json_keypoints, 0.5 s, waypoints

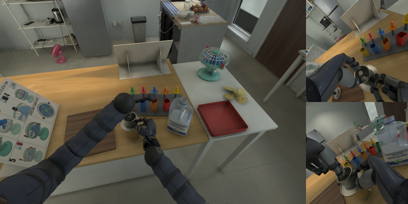R 522 159 1015, 42 80 -42, 88 -47 0, 1, tips 16 35 124, 16 58 126, 7 45 63, -10 43 56, -22 42 51. L 538 204 1050, 0 0 -100, -86 -51 0, 23, tips 15 -28 125, 23 -65 125, 6 -66 125, -10 -40 66, -22 -39 60. Base. Head 10 48. Camera 129 12 1622, 66 12 -74, 17 -99 0
{"right": {"points": [471.3, 62.4, 1065.1, 512.6, 163.7, 1014.6, 531.4, 153.7, 1014.6], "thumb": [15.8, 35.0, 124.0], "index": [16.1, 57.6, 125.7], "middle": [6.7, 44.8, 63.1], "ring": [-10.4, 43.0, 56.1], "little": [-22.0, 41.5, 51.0]}, "left": {"points": [537.9, 204.1, 1170.1, 519.6, 192.8, 1050.1, 556.6, 214.5, 1050.1], "thumb": [14.7, -28.1, 124.7], "index": [23.5, -65.5, 124.9], "middle": [6.3, -66.5, 125.2], "ring": [-9.9, -40.0, 66.0], "little": [-21.6, -38.8, 59.5]}, "base": [0.0, 0.0, 0.000], "head": [0.173, 0.837]}

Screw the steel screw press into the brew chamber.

{"right": {"points": [471.1, 63.1, 1065.3, 512.4, 164.1, 1014.4, 530.5, 154.6, 1014.3], "thumb": [20.6, 59.8, 114.0], "index": [20.7, 31.8, 113.7], "middle": [6.6, 44.8, 63.0], "ring": [-10.5, 43.3, 56.0], "little": [-21.3, 40.6, 51.7]}, "left": {"points": [538.0, 204.4, 1158.6, 519.2, 194.2, 1038.6, 556.0, 215.9, 1038.6], "thumb": [14.6, -28.2, 124.7], "index": [23.4, -65.3, 124.9], "middle": [6.2, -66.7, 125.2], "ring": [-10.0, -40.3, 66.5], "little": [-21.4, -38.9, 59.6]}, "base": [-0.2, 0.0, -0.001], "head": [0.172, 0.838]}
